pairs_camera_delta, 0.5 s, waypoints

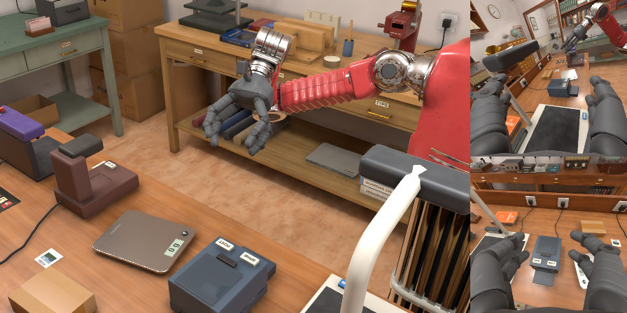R -7 -32 926, -36 87 -33, -89 -22 40, 72, tips 18 -46 147, 18 42 147, -18 42 147, -18 -42 147. L 397 57 717, -96 -3 27, 27 -23 93, 126, tips 18 74 147, 18 -74 147, -18 -74 147, -18 74 147. Camera 835, -1 -84 -54

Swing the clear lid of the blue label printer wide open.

R: position x=-11 y=+201 z=+40 rotation rx=+13.4 ry=+11.8 rz=+0.2 grip=-7 thumb thumb_x=+0 thumb_y=+6 thumb_z=-1 index index_x=+0 index_y=-2 index_z=+0 middle middle_x=+0 middle_y=-2 middle_z=+0 ring ring_x=+0 ring_y=+2 ring_z=+0 | L: position x=+0 y=+0 z=+0
